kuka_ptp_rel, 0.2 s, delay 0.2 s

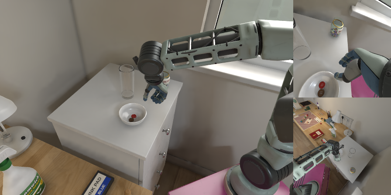R joints -5 4 48 109 -22 75 140, 605 264 965, 8 37 -93, 23 -91 -35, 26, tips 13 20 104, 17 59 105, 3 59 105, -11 59 102, -23 61 92. Camera 86 501 1465, 69 -30 -66, -37 -93 4

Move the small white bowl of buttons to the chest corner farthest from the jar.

PTP_REL {A1 -0.07, A2 0.05, A3 0.02, A4 0.07, A5 0.28, A6 0.05, A7 0.39}
GRIP(26.3)
SET_thumb({thumb_x -0.1, thumb_y -2.2, thumb_z 0.9})
SET_index({index_x 0.0, index_y 1.4, index_z 0.0})
